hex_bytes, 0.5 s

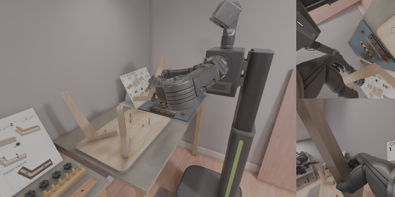R 53 357 1139, -1 34 -94, -94 -32 -11, 41, tips 12 14 105, 18 67 105, 3 68 105, -10 68 102, -23 64 92. L 54 318 939, -41 28 87, -91 -14 -38, 66, tips 13 0 104, 17 -79 105, 3 -79 105, -11 -79 102, -23 -79 90. Base. Camera 605, 0 39 92, 100 1 0

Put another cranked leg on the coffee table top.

7FD7FF7FB800800800AC380080080080080080080080080080080080080080080052556FBD7A507EEA1B2DA800800800800800800800800800800800800800800800800800800
